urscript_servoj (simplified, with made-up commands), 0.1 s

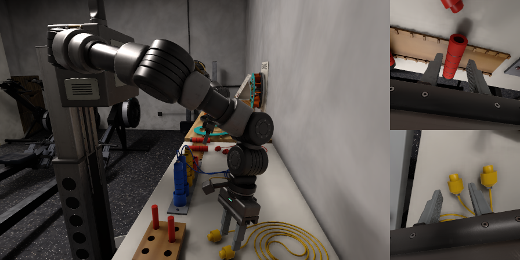R joints 81 36 -121 62 -66 10 -87, 527 -447 60, -19 -9 -98, -44 90 0, 46. L joints 80 31 -117 82 -71 10 -45, 456 312 70, -34 3 -94, -9 -100 0, 42. Torso joints 834. Base. Camera 473 -924 474, -6 96 -26, 100 5 -2
right: servoj([1.4051, 0.6243, -2.1159, 1.0758, -1.1451, 0.1794, -1.5134])
right: rq_move(149)
left: servoj([1.4022, 0.5438, -2.0382, 1.4248, -1.2443, 0.1802, -0.7796])
left: rq_move(157)
set_torso([0.834])
set_base([0.000, 0.000, 0.0000])

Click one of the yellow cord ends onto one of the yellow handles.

right: servoj([1.3988, 0.6205, -2.1160, 1.0720, -1.1400, 0.1778, -1.5137])
set_base([0.000, 0.000, -0.0001])
